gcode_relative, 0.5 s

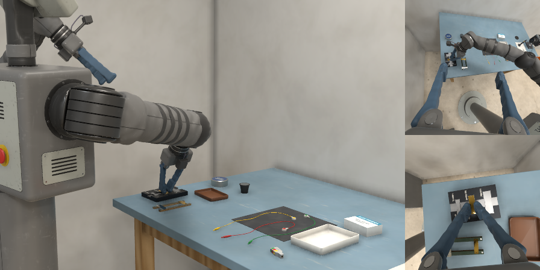R 634 172 853, 6 45 -89, 99 -14 0, 8. L 394 174 1242, 57 -41 -71, -47 -87 12, 124. Camera -656 -1176 1387, 73 66 -18, 68 -74 0

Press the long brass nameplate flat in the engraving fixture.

T1 G91 G1 X-0.3 Y1.0 Z-0.1 A0.0 B0.0 C0.0 S9.1
